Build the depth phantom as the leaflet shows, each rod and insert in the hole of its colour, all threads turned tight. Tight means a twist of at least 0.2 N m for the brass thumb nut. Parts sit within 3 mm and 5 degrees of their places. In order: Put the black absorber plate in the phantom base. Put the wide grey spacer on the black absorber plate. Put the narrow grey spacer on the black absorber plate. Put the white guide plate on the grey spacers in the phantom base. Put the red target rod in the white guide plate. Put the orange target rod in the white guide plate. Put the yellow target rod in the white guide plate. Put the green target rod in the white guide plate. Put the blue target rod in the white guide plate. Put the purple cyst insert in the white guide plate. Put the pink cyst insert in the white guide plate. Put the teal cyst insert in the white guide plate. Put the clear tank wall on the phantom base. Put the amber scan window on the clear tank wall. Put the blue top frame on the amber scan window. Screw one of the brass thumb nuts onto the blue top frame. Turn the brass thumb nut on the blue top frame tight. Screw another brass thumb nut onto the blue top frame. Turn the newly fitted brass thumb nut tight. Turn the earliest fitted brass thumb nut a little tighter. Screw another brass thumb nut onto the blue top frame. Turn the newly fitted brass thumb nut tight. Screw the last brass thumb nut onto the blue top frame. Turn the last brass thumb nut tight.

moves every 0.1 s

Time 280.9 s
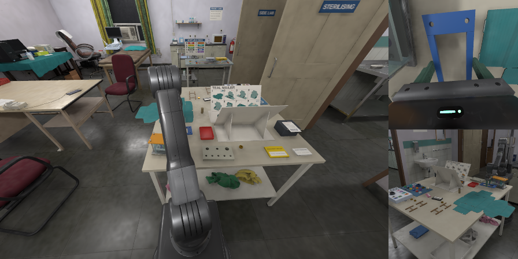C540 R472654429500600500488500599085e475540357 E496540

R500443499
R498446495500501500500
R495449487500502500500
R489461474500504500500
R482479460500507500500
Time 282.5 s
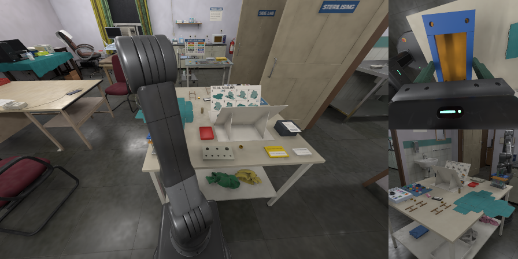C540 R455632393500600500509500600085e475518322 E496540

R501507499
R501510500501500500500
R501511500
R500511499
R500510499
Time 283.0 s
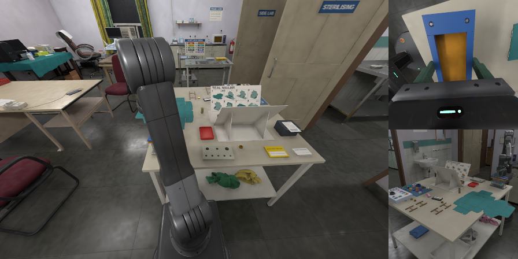C540 R455637393500600501509499600085e474519325 E496540

hold
R501501499
hold
hold
R501500499500500500511
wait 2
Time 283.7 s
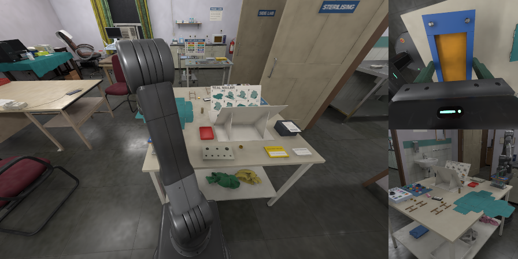C540 R455639393500600500509500600087e473519325 E496540

hold
hold
hold
R501494499
R503485500
R514478500
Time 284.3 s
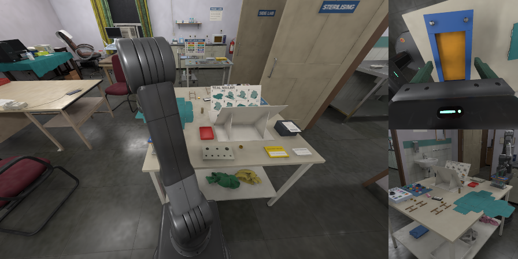C540 R456636393500600500509500600096e474519324 E496540

R533477501
R548482502500501500500
R555491503
R557498503
R558500502
